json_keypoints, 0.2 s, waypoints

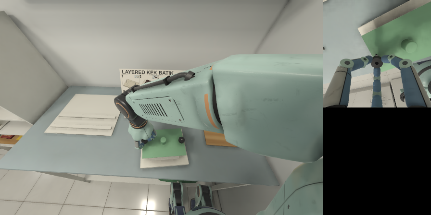R 255 309 931, 0 0 -100, -71 -70 0, 24, tips 0 -21 146, 18 9 146, -17 9 146. Base. Camera 59 216 1400, 64 5 -76, 8 -100 0
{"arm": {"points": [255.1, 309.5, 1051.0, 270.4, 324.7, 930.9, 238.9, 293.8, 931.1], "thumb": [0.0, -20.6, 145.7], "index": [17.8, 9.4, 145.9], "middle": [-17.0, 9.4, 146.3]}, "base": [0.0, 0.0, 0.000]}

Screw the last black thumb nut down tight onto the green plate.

{"arm": {"points": [255.0, 309.4, 1045.0, 264.9, 319.3, 924.9, 244.3, 299.2, 925.0], "thumb": [0.0, -13.2, 142.7], "index": [11.8, 4.4, 142.9], "middle": [-11.5, 4.4, 143.4]}, "base": [0.0, 0.2, 0.000]}
